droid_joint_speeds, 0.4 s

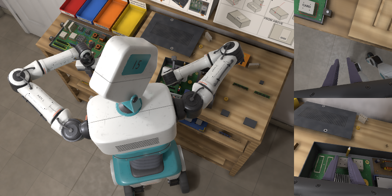R joints 91 52 -122 140 -148 95 128, 404 -281 43, 57 -33 -75, -51 -86 -1, 31. L joints 111 40 -114 111 -78 76 51, 419 170 108, 0 0 -100, -25 -97 0, 26. Torso joints 379. Base. Camera -433 -78 1448, 45 1 -89, -18 -98 -10

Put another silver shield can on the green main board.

[0.03, -0.02, -0.05, -0.01, 0.00, -0.03, 0.01, 1.00, 0.00, 0.00, 0.00, 0.00, 0.00, 0.00, 0.00, 0.80, 0.000, 0.000, 0.000, 0.000]
